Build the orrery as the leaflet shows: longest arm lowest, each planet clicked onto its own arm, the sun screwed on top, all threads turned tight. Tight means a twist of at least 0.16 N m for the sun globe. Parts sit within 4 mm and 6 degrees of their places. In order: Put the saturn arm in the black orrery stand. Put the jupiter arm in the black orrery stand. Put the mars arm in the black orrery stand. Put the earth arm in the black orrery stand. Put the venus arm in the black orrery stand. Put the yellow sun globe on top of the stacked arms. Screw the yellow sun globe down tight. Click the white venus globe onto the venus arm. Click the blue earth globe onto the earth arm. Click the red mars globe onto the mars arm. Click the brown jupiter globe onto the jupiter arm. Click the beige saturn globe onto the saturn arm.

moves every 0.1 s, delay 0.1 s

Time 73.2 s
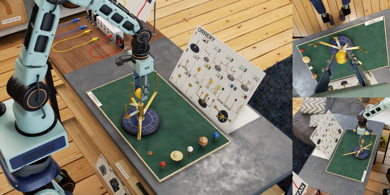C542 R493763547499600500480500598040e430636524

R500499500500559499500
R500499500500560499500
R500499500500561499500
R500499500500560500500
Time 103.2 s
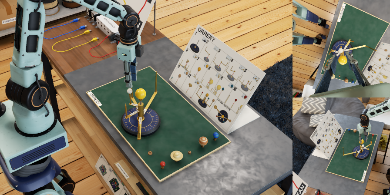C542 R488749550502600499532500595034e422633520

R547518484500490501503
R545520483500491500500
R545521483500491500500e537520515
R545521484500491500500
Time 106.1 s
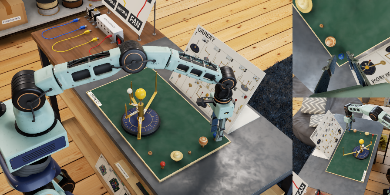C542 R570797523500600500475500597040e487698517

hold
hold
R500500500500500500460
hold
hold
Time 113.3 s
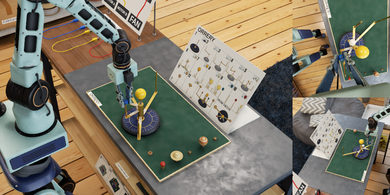C542 R478764536502600501582498558021e417631517

hold
hold
hold
R500501500
R500503500500500500515
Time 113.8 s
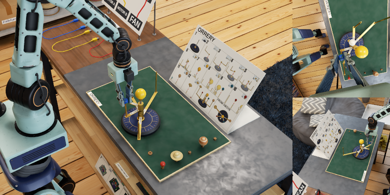C542 R478763536502600501581498558021e417631517

hold
hold
hold
hold
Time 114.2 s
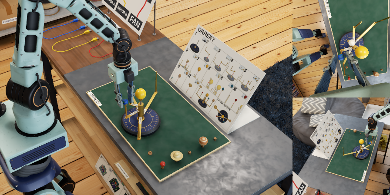C542 R478764536502600501581498558036e418631517

hold
R500492500500498500500
R501484498500494500500
R509484487500486500500
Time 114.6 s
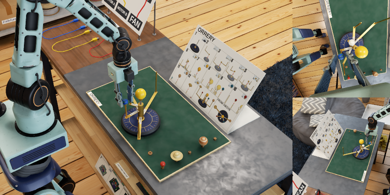C542 R478759535502600501577497564036e416630514

R518491474499478501500
R527500463499473501500
R530507457499471500500
R531510455499471500500
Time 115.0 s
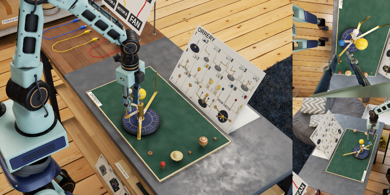C542 R488759522501600501551498586036e422631514

R531510456498472500500
R532510455498471500500
R531510455499471500500
R531512455499471500500
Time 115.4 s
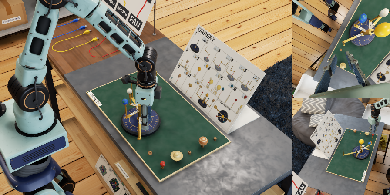C542 R502764502500600501511499599036e437636513

R530515457499471500500
R524526465499477499500
R518538474500484499500
R510546487500492499500e534523497
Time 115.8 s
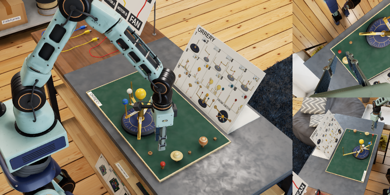C542 R513777486499600501475499597036e453645508

R504548495e530523501
R500537500e520517500
R499524501499500499500e512511499
R499511501
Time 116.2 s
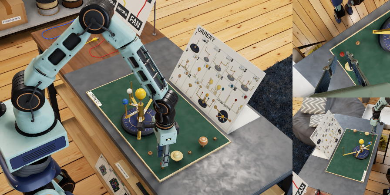C542 R513792486500600500474500597036e463653507

R499504500
R500500500
hold
hold
hold
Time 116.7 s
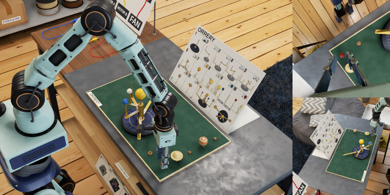C542 R513792486500600500474500597036e463653507

hold
R501506502
R503511504
R503514503
R501513501
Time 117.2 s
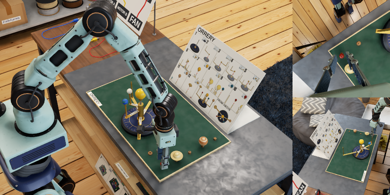C542 R514795487500600500474500597036e466656507

R500507500
R500502500
hold
R500500500500500500464
